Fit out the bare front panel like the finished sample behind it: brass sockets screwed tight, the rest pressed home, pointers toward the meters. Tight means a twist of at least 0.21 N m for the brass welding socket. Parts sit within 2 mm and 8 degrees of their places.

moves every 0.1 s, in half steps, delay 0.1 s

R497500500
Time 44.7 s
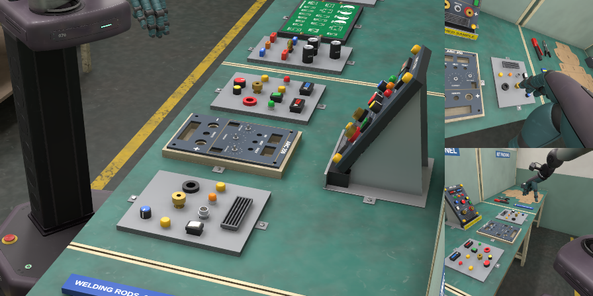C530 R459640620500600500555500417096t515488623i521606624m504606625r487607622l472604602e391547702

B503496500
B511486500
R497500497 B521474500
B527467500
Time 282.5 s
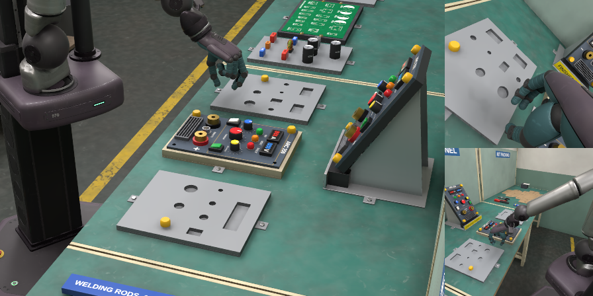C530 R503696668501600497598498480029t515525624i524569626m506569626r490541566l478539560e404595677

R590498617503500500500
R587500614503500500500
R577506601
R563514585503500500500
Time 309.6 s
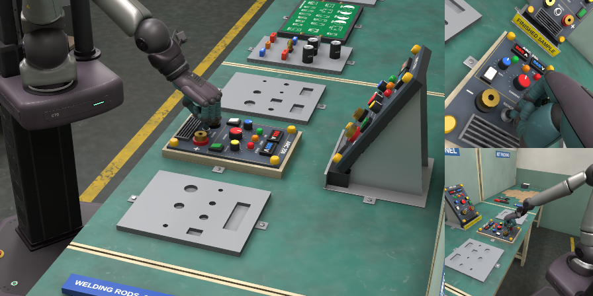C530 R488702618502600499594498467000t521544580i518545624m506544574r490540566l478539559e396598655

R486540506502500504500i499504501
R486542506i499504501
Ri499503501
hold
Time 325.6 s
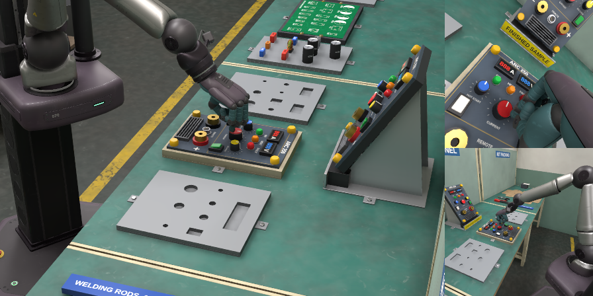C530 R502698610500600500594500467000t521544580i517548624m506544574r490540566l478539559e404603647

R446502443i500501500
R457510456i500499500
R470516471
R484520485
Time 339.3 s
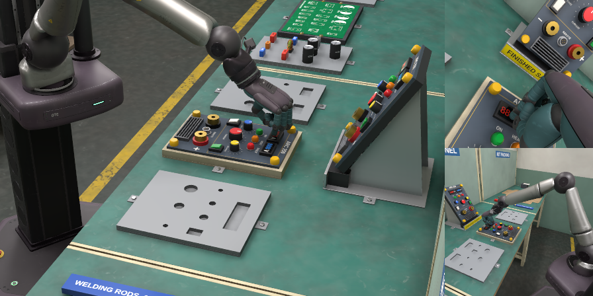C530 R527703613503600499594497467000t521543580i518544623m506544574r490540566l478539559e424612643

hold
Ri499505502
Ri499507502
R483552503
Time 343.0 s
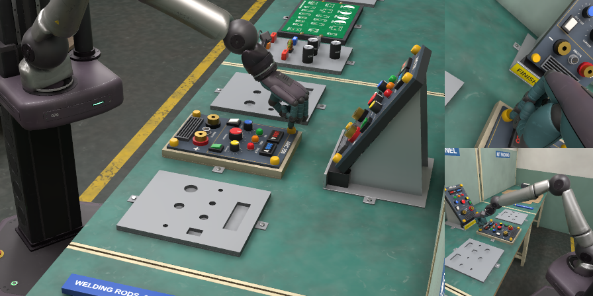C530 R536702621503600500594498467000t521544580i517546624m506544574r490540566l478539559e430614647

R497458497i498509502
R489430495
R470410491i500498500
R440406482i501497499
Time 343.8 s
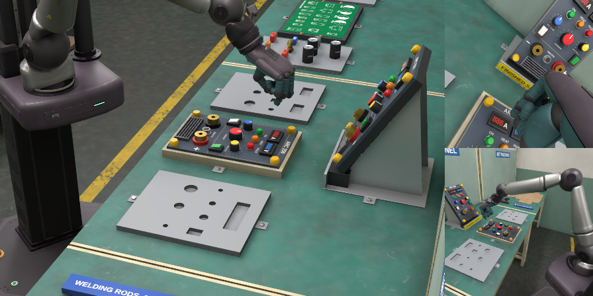C530 R522683615500600500594500467000t521544580i518549625m506544574r490540566l478539559e412604650

R362484451i500499500
R360492449
R360498449
R360498449
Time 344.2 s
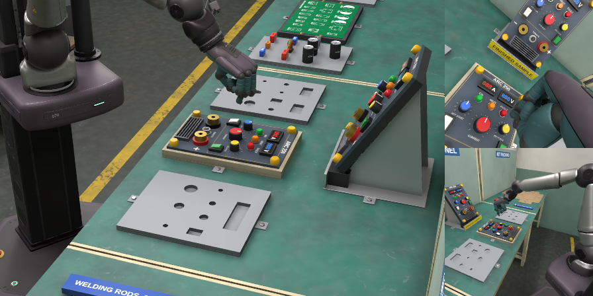C530 R503680608500600500594500467000t521544580i518547624m506544574r490540566l478539559e401600652

R362500451
R374500455
R393500461e449492518
R419500472
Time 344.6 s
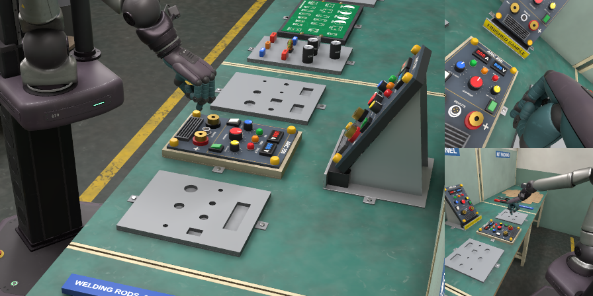C530 R480680599500600500594500467000t521544580i517548624m506544574r490540566l478539559e387597658

R443500482
R466500489
hold
hold
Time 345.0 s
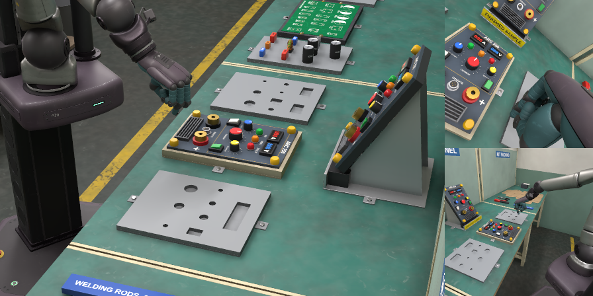C530 R471680596500600500594500467000t521544580i517548624m506544574r490540566l478539559e384597659

hold
hold
Rt500500502i499503501m500500501
Rt499498518i499518504m500501512
Rt496481538i500535504m499513534
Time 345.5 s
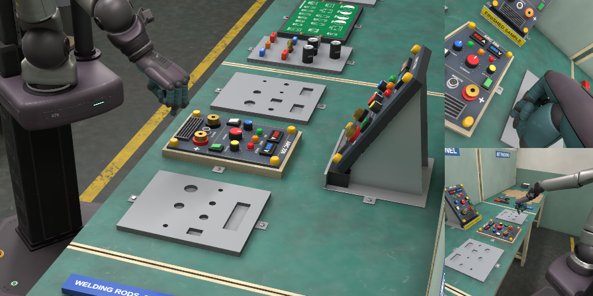C530 R471680595500600500594500467000t521544585i517553626m506543578r490540566l478539559e384597659

Rt495458540i502546500m499544546l501500500
Rt495448524i506538497m501557536
Ri505525496m501546516
Rt499481498i505515496m502525502
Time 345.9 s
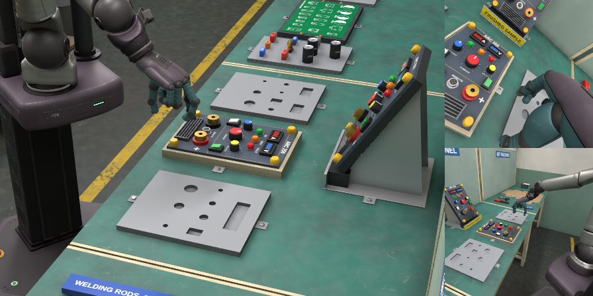C530 R471680595500600500594500467087t515494625i521596627m506597626r490540566l478539559e384597659

hold
Rt500497499
Rm500501500
hold
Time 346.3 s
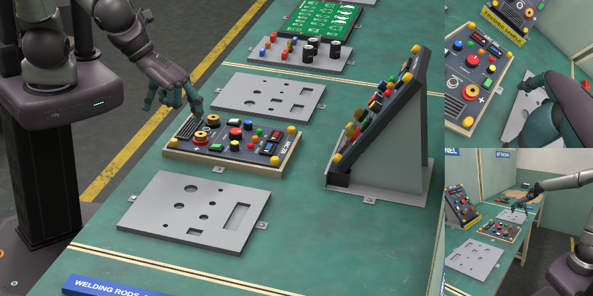C530 R471680595500600500594500467096t515488623i523601626m507606625r490540566l478539559e384597659

hold
hold
hold
hold
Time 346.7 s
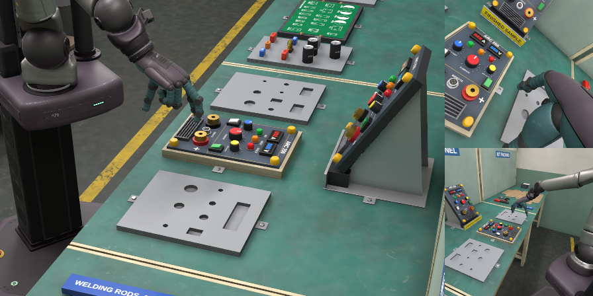C530 R471680595500600500594500467096t515488623i523601626m507606625r490540566l478539559e384597659

hold
hold
hold
hold
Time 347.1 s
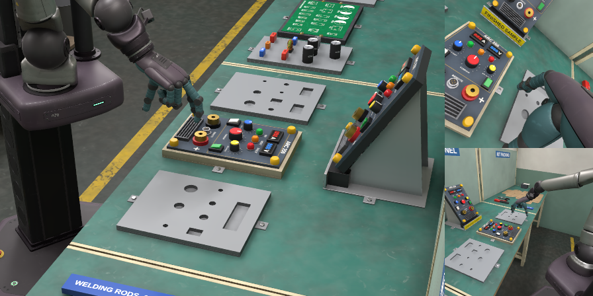C530 R471680595500600500594500467096t515488623i523601626m507606625r490540566l478539559e384597659

done
